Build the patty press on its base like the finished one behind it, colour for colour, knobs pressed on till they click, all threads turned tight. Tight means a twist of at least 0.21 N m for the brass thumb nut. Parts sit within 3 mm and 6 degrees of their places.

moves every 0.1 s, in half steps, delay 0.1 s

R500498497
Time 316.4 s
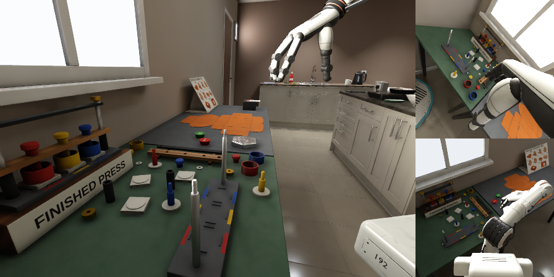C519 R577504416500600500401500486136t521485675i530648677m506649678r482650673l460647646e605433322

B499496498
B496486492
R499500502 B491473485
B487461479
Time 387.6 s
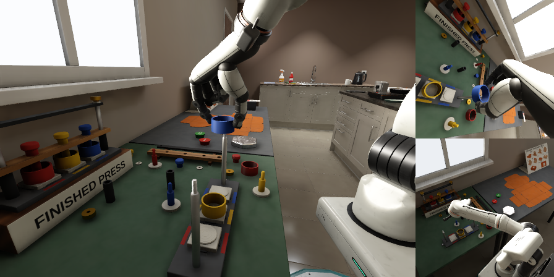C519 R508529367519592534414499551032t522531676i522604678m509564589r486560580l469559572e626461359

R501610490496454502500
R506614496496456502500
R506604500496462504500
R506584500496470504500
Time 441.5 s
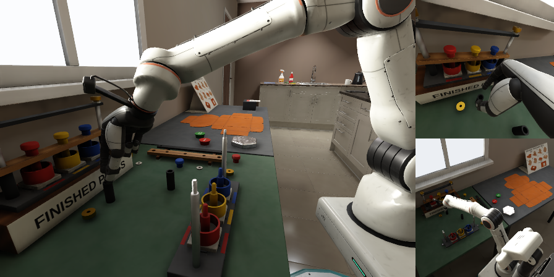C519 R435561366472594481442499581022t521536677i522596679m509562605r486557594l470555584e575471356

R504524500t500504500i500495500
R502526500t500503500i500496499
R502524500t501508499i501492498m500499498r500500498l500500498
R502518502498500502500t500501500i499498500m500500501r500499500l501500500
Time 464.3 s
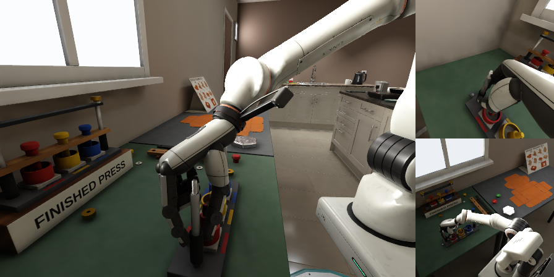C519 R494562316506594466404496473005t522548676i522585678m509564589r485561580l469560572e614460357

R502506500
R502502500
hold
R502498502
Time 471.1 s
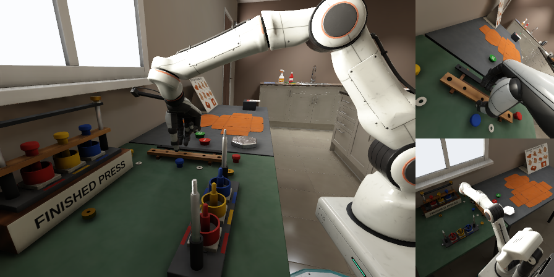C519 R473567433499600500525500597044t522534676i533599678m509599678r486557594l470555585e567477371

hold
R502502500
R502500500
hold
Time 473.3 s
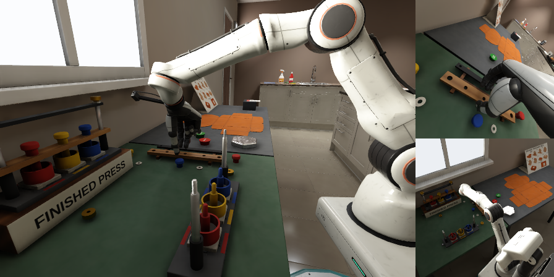C519 R473570433499600501525499597044t522534676i533599678m509599678r486557594l470555585e566478371

R504520500
R502514500
R502508500
R502504500
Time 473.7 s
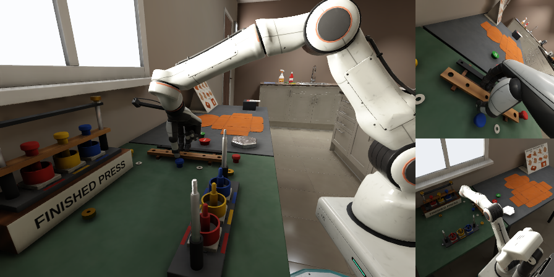C519 R474575433500600500525500597044t522534676i533599678m509599678r486557594l470555585e565479372

hold
hold
Rt500501500i500498500m500496499
Rt500504500i500496500m500494499
hold
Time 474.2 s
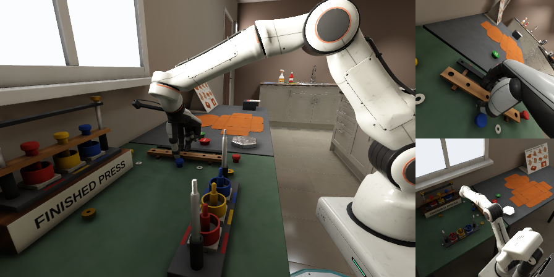C519 R474576433500600500525500597043t522534676i533599678m509598678r486557594l470555585e565479372

Ri500496500m500496500
Rt500503500i500496500m500496500
Rt500498500i500496500m500501500
Ri500496500
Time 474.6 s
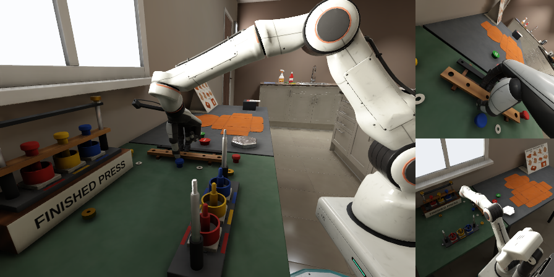C519 R474576433500600500525500597034t522537676i533594678m509593678r486557594l470555585e565479372

Rt499500500i500501500m499500500
Rt500508499i500498499m500495499r500500498l501500498
Rt501516497i499495498m500492498r500500496l501500496
Rt502520495i499491498m500490497r500500496
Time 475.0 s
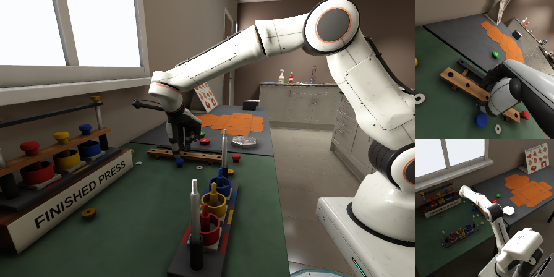C519 R474576433500600500525500597034t521537676i534592678m509592678r486557594l470555585e565479372

Rr500500496l501501496
Ri499491498r500500496l501501496
Rr500500496
Rr500501496l500501497
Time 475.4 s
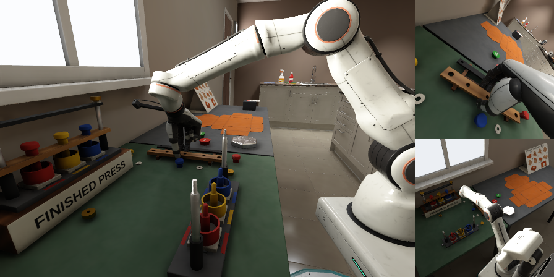C519 R474576433500600500525500597031t522539676i534591678m509592678r486557588l470556579e565479372

Rr500501496l500501497
R502492500
R502486498r499501496l500501497
R504468494500494500500
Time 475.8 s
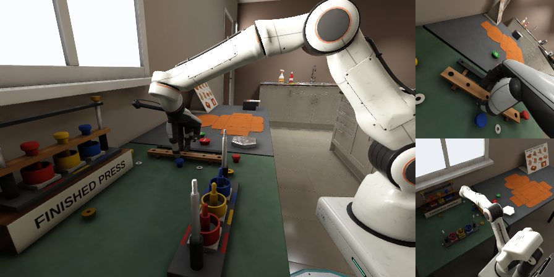C519 R474575433500600500525500597031t522539676i534591678m509592678r487558584l470557576e565479372

R507450486500488500500
R510428471500476502500m499490496r500502498l500501498
R515414457500464500500
R519402447500454500500
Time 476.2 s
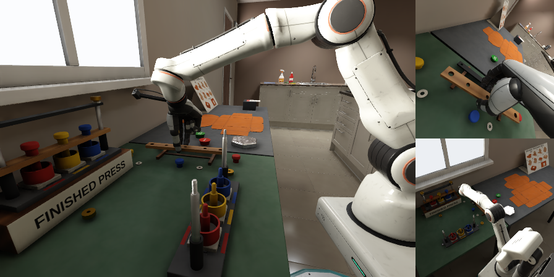C519 R475565429500600500515500599031t522539676i534591678m509592678r486559581l469558573e572474369

R520396439500448500500r499502499
R522396439500448500500
R522396437498448500500
R526410430498448500500
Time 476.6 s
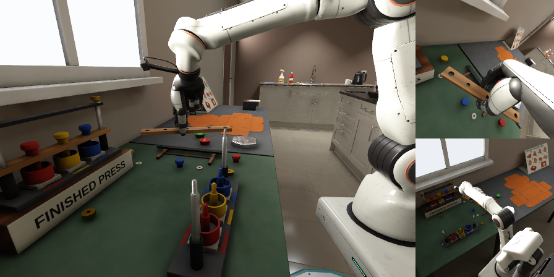C519 R479543417500600501477499597031t522539676i534591678m509591678r486561579l469559572e591464362

R527428420498448500500
R530452408498448500500
R534472396498448500500
R537488390498450500500
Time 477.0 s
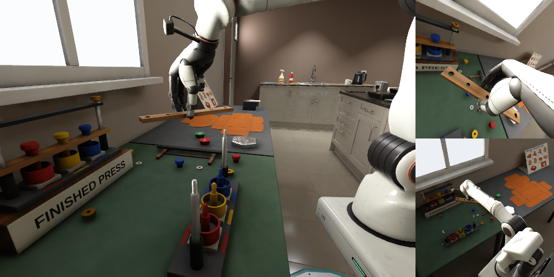C519 R483529402500600501445499584031t522539676i534591678m509591678r485561579l469559572e610461358

R539496385498450500500
R539500383496450498500
R539500385496452498500
R537500386496458500500
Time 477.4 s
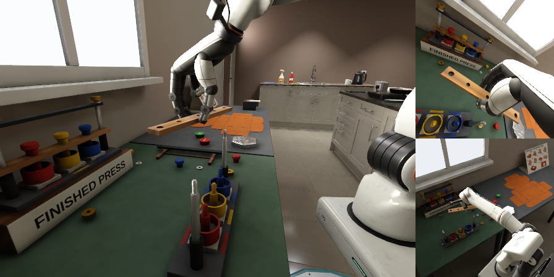C519 R492526374500600502415498553031t522539676i534591678m509591678r485561579l469559572e627461357

R537500388496464500500
R532502404496476498500
R525506424496486498500
R515508451496494498500
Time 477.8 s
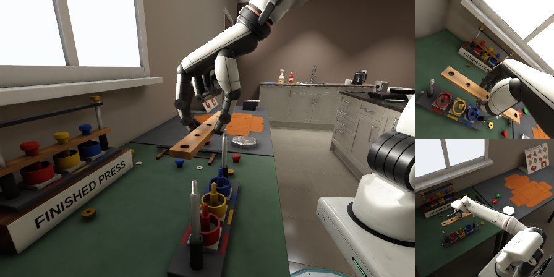C519 R500526350499600503404498528031t522539676i534591678m509591678r485561579l469559572e636462360

R509512475t500518496
R504512492496500498500
R500510498
R498506502
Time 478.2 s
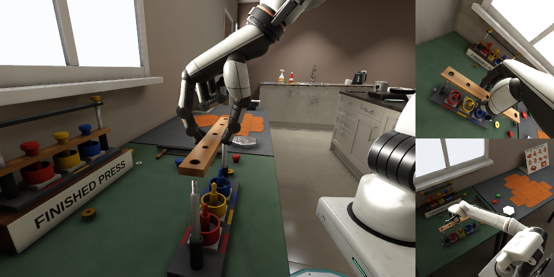C519 R502528343499600502403499525031t521539676i534591678m509591678r485561579l469559572e637463361

R500504502
hold
hold
hold
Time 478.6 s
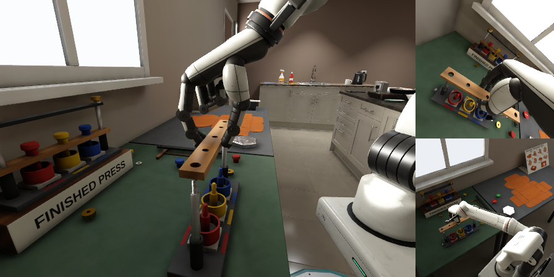C519 R502530343499600500403499525031t521539676i534591678m509591678r485561579l469559572e637462361

hold
hold
R500500502
hold
R500500502
hold
hold
R500498502
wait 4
R500504502
R500510502502500500500
R502520500502502502500
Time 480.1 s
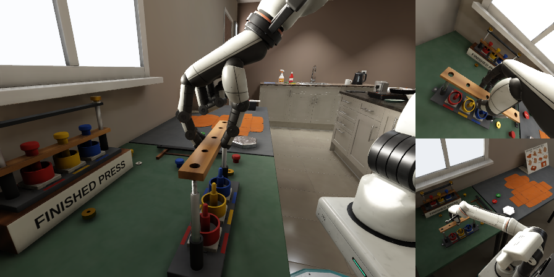C519 R502531343499600501403499525031t521539676i534591678m509591678r485561579l469559572e637462361

R502526500502502502500
R502528502
R500528502
R500522502
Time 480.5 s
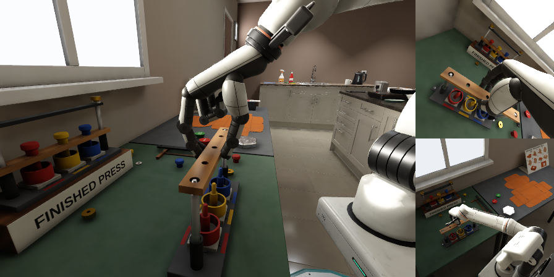C519 R502537343499600502403498526031t521539676i534591678m509591678r485561579l469559572e636462361

R500514502
R502508502
R500504500
R500500500
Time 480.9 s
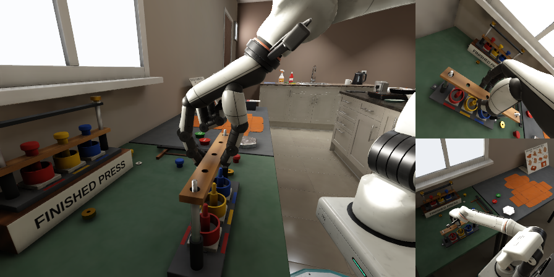C519 R502540343499600502403498526031t521539676i534591678m509591678r485561579l469559572e636462361

Rt502518495
hold
hold
R500508502
R502518502
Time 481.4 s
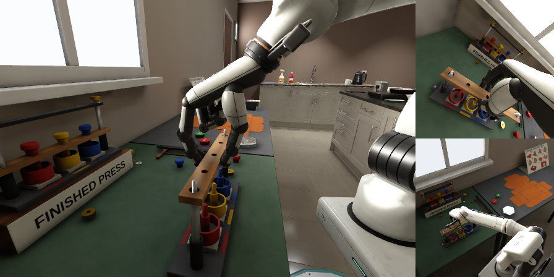C519 R502540343499600502403498526031t521539676i534591678m509591678r485561579l469559572e636462361

R502534502
R502544502
R500548500
R500544500
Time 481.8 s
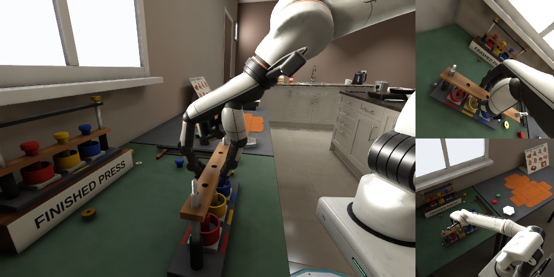C519 R502548343499600502403498526031t521539676i534591678m509591678r485561579l469559572e634462361

R502532502
R502522502
R502518502
R500518500
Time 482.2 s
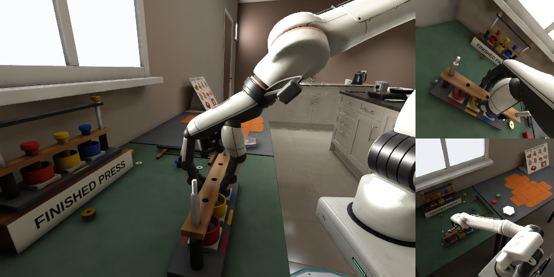C519 R502556343499600502403498526031t521539676i534591678m509591678r485561579l469559572e632462360

R500518502
R502518502
R502514502
R502510500
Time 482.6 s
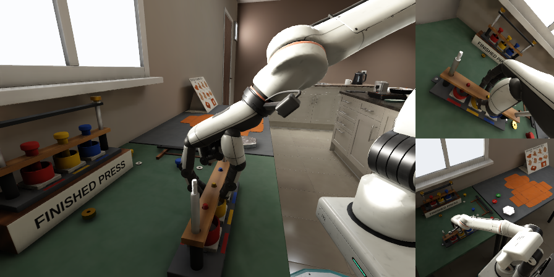C519 R502560343499600502403498526030t521539676i534591678m509591678r485561579l469559572e631461360

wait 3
Rt501509498i499496499m500495498
Rt500499500i500499500m500499500
Ri500501500m500501500
Rt500499500i500502500m500502500
Rt500498500i500502500m500502500
R500500502t500497500i500503500m500503500
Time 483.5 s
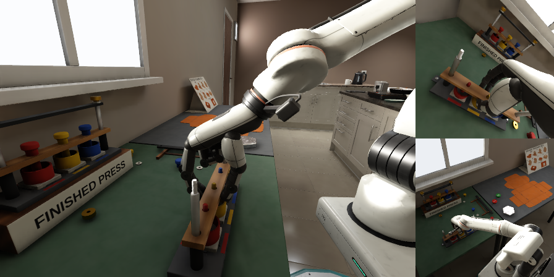C519 R502561343499600502403498526035t521537676i533593678m509594678r485561579l469559572e631461360

Rt500496500i500505500m500505500r500498505l501498505
Rl500498505
Rr500497510l501498508
Rl501499506
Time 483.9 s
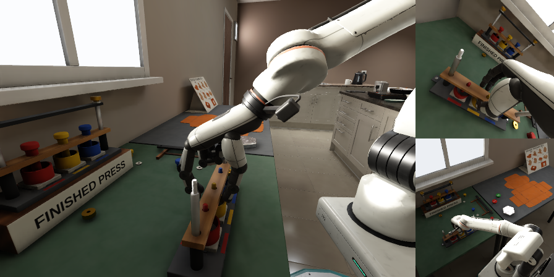C519 R502561343499600502403498526043t521534676i534598678m509599678r486559584l469557576e630461360

R500496500r500500505l500500504
R500488500r500500503l500500502
R498478504r500500503l501500502
R493468510l501499503
